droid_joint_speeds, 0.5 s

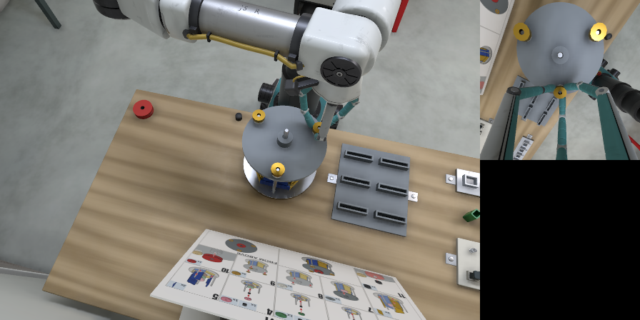R joints 100 13 -88 100 -84 93 81, 415 96 147, 0 0 -100, -99 -11 0, 21, tips 0 -17 199, 16 7 199, -11 13 199. Torso joints 293. Camera 782 75 738, -37 -17 -91, -35 94 -3

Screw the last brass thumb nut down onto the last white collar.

[0.00, 0.00, 0.00, 0.00, 0.00, 0.00, 0.00, 0.96, 0.002, 0.001, -0.001, 0.001, 0.003, 0.000, -0.003, -0.005, 0.000, 0.000]
